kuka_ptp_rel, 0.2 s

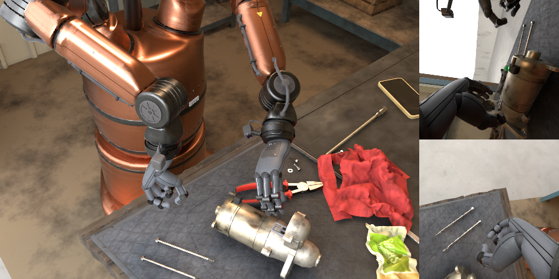R joints 31 47 38 82 118 -65 -6, 589 -289 80, 60 22 -77, -61 -50 -62, 7, tips 14 26 91, 15 53 91, 6 37 62, -8 34 56. L joints -24 73 -14 53 -96 -19 47, 713 -146 99, 57 -11 -81, -31 89 -34, 45, tips 12 -10 104, 18 -68 105, 3 -68 105, -10 -69 102. Torso joints 24. Camera 1033 -567 750, -56 46 -69, 63 78 0

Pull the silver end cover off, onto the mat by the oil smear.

R: PTP_REL {A1 0.50, A2 1.23, A3 2.02, A4 -4.78, A5 8.01, A6 -3.66, A7 4.51}
R: GRIP(6.7)
L: PTP_REL {A1 0.74, A2 1.95, A3 1.88, A4 -2.08, A5 2.47, A6 1.46, A7 -3.75}
L: GRIP(45.4)
